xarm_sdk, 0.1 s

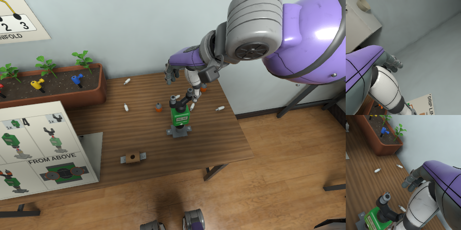R 416 -101 257, 0 0 -100, 86 52 0, 77, tips 15 1 124, 21 93 126, 4 92 125, -12 93 122. L 351 397 668, 95 30 -11, 32 -93 20, 96, tips 15 12 123, 21 -106 124, 4 -106 125, -13 -107 122. Base. Head -13 58. Camera 153 -15 561, 52 -12 -85, -22 -97 0
right.set_servo_cartesian([415.6, -101.3, 256.9, 180.0, -0.1, 121.0])
right.set_gripper_position(677)
right.move_thumb(15.3, 0.9, 124.0)
right.move_index(21.4, 92.5, 125.8)
right.move_middle(4.2, 92.4, 125.1)
right.move_ring(-12.2, 93.1, 121.8)
left.set_servo_cartesian([351.4, 397.1, 667.9, 118.8, -76.5, 79.5])
left.set_gripper_position(850)
left.move_thumb(15.0, 12.0, 123.1)
left.move_index(21.1, -105.7, 124.2)
left.move_middle(4.0, -106.2, 125.3)
left.move_ring(-12.5, -106.9, 121.6)
base.move(0.0, 0.0, 0.0)
head.move(-12.9, 57.9)

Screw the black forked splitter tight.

right.set_servo_cartesian([415.8, -101.3, 255.4, 180.1, -0.2, 121.0])
right.set_gripper_position(659)
right.move_thumb(15.2, 4.5, 124.0)
right.move_index(21.4, 91.0, 125.3)
right.move_middle(4.3, 89.9, 125.1)
right.move_ring(-12.2, 91.2, 121.8)
left.set_servo_cartesian([351.5, 397.1, 667.8, 118.9, -76.5, 79.4])
